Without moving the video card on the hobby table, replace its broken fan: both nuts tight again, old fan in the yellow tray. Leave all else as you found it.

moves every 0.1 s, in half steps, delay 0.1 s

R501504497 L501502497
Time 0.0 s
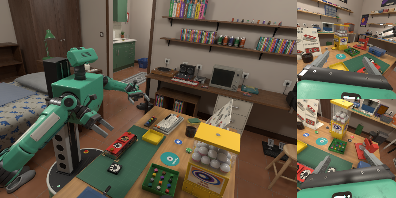C525 R467622415584549478497463407110e366656382 L500636529546507412411507454110e477667663

R501502497
R501498497e501480497 L501496497e501486502
R503490496e501474497 L503488496e501478502
R501484497e501466497 L503482496e501472502
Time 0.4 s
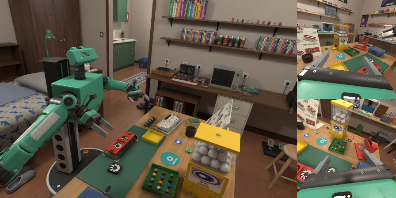C525 R467621415584549478497463407110e365655382 L500634529546507412412507454110e477667663

R501478497e501460497 L502478499e501466502
R501470497e501452497 L502470499e502460504
R501462497e503446496 L502462499e503454501
R501458497e502440495 L499456498e504450500
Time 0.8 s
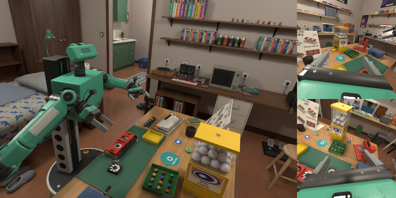C525 R467614415584549478497463407110e366649382 L500628529546507412411507454110e478661663

R501456497e502438495 L499454498e506448499
R501456497e502440495 L501456497e504448500
R501462497e501444497 L501462497e503452501
R501464497e501448497 L501464497e501454502
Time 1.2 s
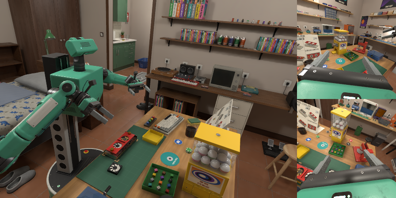C525 R467604415584549478497463407110e366639382 L500617529546507412411507454110e478651663

R501464497e501448497 L501462497e501454502
R501464497e501448497 L501462497e501454502
R501462497e501446497 L501462497e501452502
R499460498e501444497 L501460497e501452502
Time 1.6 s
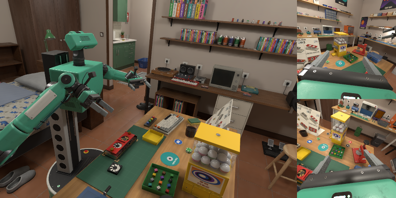C525 R467595415584549478497463407110e366630382 L500608529546507412411507454110e478642663

R499460498e501444497 L501458497e501450502
R501460497e501444497 L501458497e501450502
R501458497e501442497 L501458497e501448502
R501456497e500440496 L501458497e501448502
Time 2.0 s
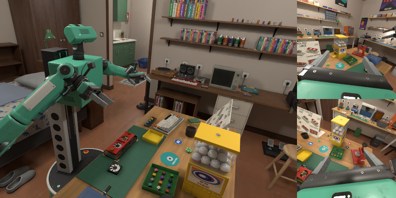C525 R467585415584549478497463407110e366620382 L500599529546507412411507454110e478632663

R501458497e501442497 L501458497e501448502
R501460497e501444497 L501460497e501450502
R500462496e501444497 L501460497e501450502
R500460496e500442496 L501458497e503450501
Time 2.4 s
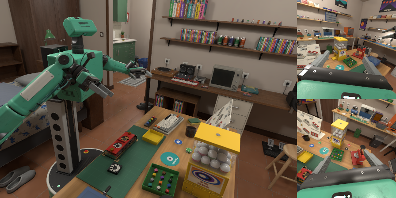C525 R467575415584549478497463407110e366610382 L500589529546507412411507454110e478622663

R501460497e501444497 L501458497e503450501
R501464497e501448497 L501462497e499454503
R503462496e501446497 L501460497e499452503
R501460497e501442497 L501460497e501450502
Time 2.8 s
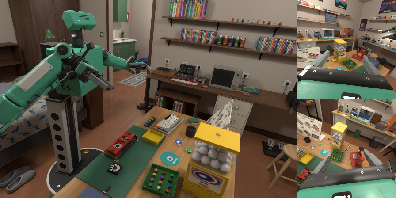C525 R467566415584549478497463407110e366601382 L500579529546507412411507454110e478613663

R501460497e501442497 L501460497e502450504
R501460497e501444497 L501460497e502450504
R501460497e501444497 L501458497e501450502
R500458496e501442497 L501456497e501448502
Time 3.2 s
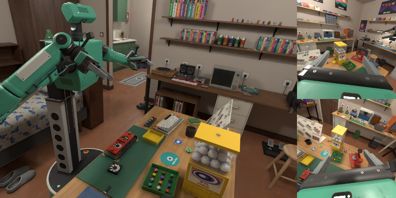C525 R467556415584549478497463407110e366591382 L500570529546507412411507454110e478603663

R500458496e501442497 L501458497e503448501
R501462497e501444497 L501460497e501452502
R501462497e501444497 L501460497e501452502
R501460497e501444497 L501460497e501450502
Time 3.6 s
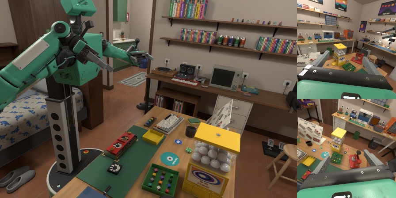C525 R467546415584549478497463407110e366581382 L500560529546507412411507454110e478593663

R501458497e503442496 L501460497e502448504
R501462497e501446497 L501462497e501452502
R502464495e501446497 L501462497e501454502
R502466495e501448497 L501464497e501454502
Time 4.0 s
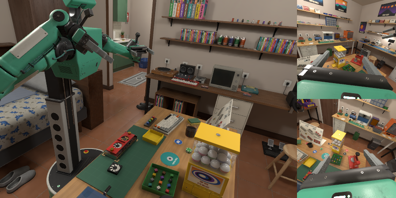C525 R467537415584549478497463407110e366572382 L500551529546507412411507454110e478584663

R501470497e501452497 L501468497e499458503
R501476497e500460500 L501474497e496464502
R501482497e500468500 L501482497e496470502
R501490497 L503490496e499478503
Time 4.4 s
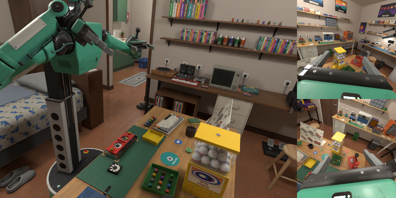C525 R467530415584549478497463407110e366564382 L500544529546507412412507454110e478576663

L503496496
hold
hold
hold
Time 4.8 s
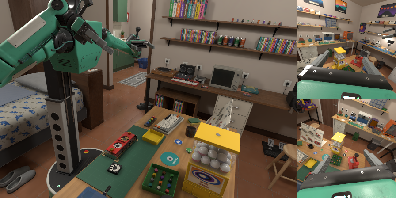C525 R467529415584549478497463407110e366563382 L500543529546507412411507454110e477574663

hold
B500499492
B500498476
L499502494 B500496459
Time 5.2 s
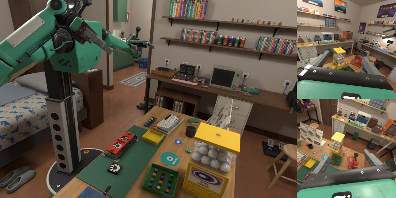C525 R465529414584549476495463407110e364563382 L500543527545507411411507456110e478574662

B499495447
B499494442
B498494444
B498495452
